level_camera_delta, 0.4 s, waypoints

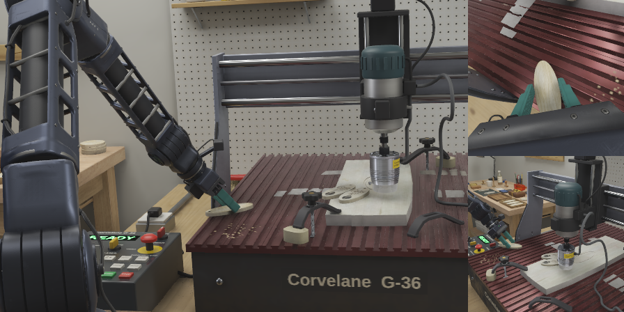R -41 502 1807, 59 75 29, 45 0 -89, 48. Camera 527, -1 21 98, 100 6 0

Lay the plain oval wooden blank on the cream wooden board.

R562436519491477493490
